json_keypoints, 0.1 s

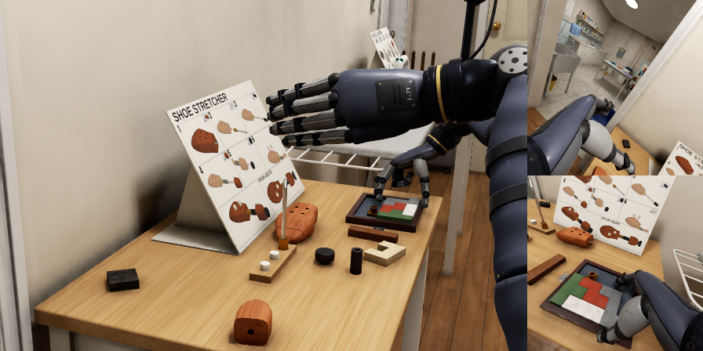R 211 -648 30, 14 34 -93, 92 -39 0, 86, tips 16 -4 124, 24 97 125, 6 97 125, -10 41 64, -22 40 58. L 497 -3 371, 42 -83 -36, -90 -43 -7, 96, tips 15 12 123, 21 -106 124, 4 -106 125, -13 -107 122, -28 -104 102. Base. Camera 600 750 518, -5 -95 -30, -100 5 2
{"right": {"points": [193.8, -688.6, 141.1, 162.2, -627.2, 29.5, 260.1, -668.1, 29.8], "thumb": [15.5, -3.8, 124.4], "index": [23.8, 97.3, 125.4], "middle": [5.9, 97.2, 125.4], "ring": [-10.4, 41.1, 63.5], "little": [-22.0, 39.7, 58.1]}, "left": {"points": [446.5, 96.7, 414.3, 445.0, -27.6, 366.4, 549.5, 22.0, 374.7], "thumb": [15.0, 12.0, 123.1], "index": [21.1, -105.6, 124.2], "middle": [4.0, -106.2, 125.3], "ring": [-12.6, -106.9, 121.5], "little": [-28.1, -104.4, 102.2]}, "base": [0.0, 0.0, 0.000]}

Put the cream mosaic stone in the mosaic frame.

{"right": {"points": [193.8, -687.9, 151.1, 162.1, -626.9, 39.2, 260.5, -667.5, 39.9], "thumb": [15.5, -4.6, 124.3], "index": [23.8, 97.9, 125.3], "middle": [5.8, 97.9, 125.4], "ring": [-10.4, 41.1, 64.9], "little": [-21.0, 39.7, 58.8]}, "left": {"points": [446.4, 96.8, 414.3, 444.9, -27.6, 366.4, 549.4, 22.1, 374.7]}, "base": [0.2, -0.1, 0.000]}
